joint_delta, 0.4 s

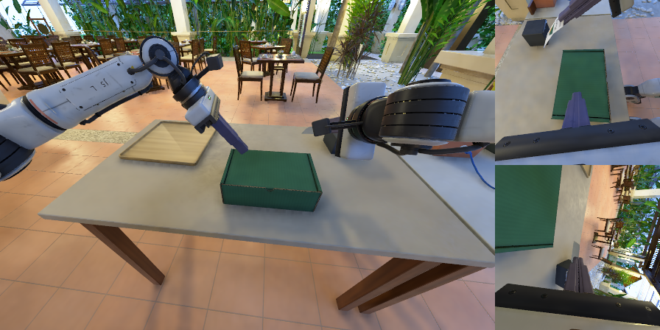R joints 118 43 -106 122 -132 71 -3, 583 -141 195, 87 5 -49, 49 3 87, 0. L joints 92 41 -74 90 -71 76 -28, 528 79 143, 12 -58 -81, -98 -21 0, 0. Torso joints 201. Base. Head 8 40. Camera 154 12 400, 76 11 -64, 14 -99 0

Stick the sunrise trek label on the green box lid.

R499339532547497651661501
